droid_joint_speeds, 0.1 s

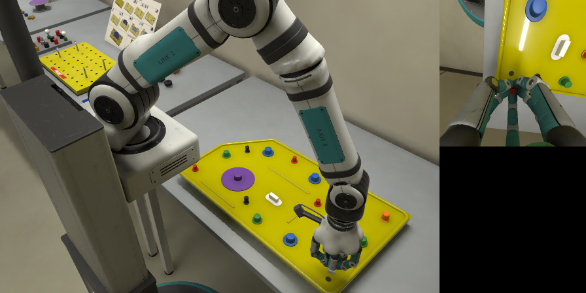R joints 62 44 111 1 25 -20, 283 -424 69, 1 0 -100, 73 -68 0, 8, tips 0 -11 146, 11 -4 145, 7 10 146, -7 10 145, -11 -3 145. Torso joints 875. Base. Camera -239 -686 885, 48 60 -64, 75 -66 -6

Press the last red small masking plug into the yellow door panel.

[0.00, 0.00, 0.00, 0.00, 0.00, 0.00, 1.00, 0.000, 0.000, 0.000, 0.000, 0.000, 0.000, 0.000, 0.000, 0.000, 0.000, 0.000, 0.000, 0.000, 0.000, 0.000, 0.000, 0.000, 0.000, 0.00]
